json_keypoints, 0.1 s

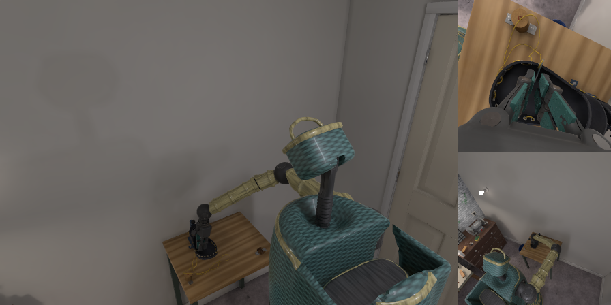R 736 211 107, -3 19 -98, 99 16 0, 12. Camera -470 522 1313, 82 -35 -45, -42 -91 -5
{"arm": {"points": [739.3, 188.6, 225.3, 720.5, 208.4, 107.4, 752.1, 213.5, 107.5]}}

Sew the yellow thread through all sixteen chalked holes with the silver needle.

{"arm": {"points": [740.9, 181.2, 239.9, 719.3, 216.1, 126.0, 750.9, 221.1, 126.0]}}
